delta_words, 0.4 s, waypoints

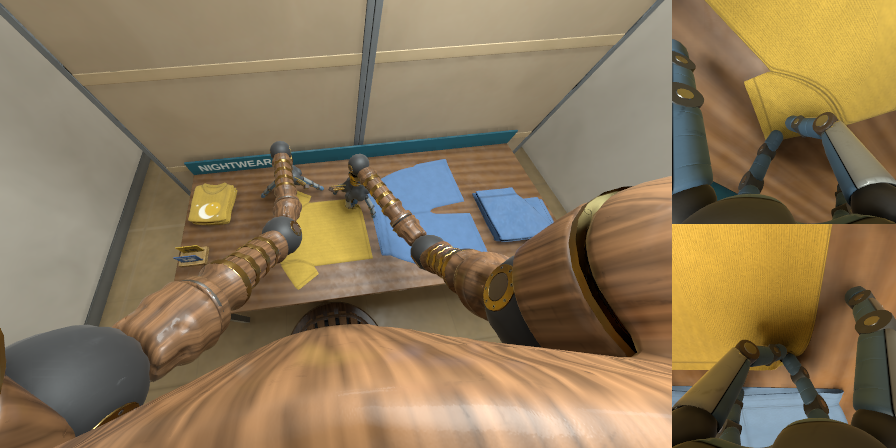R 88 952 591, 0 100 0, 59 0 81, 0, tips 0 -8 176, 115 0 177, 0 10 175, -115 0 177. L -214 940 640, 1 100 -2, 15 -2 -99, 13, tips 0 17 179, 144 0 159, 0 -16 179, -146 0 158. Base. Camera 969, 0 89 45, 100 0 0

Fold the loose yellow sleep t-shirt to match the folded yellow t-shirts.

R right 0t500522484i500500500m500468474r500500500 L left 1 away 5 tipaway 0 open 32t500516500i502500498m500483500r499500500 B500500500
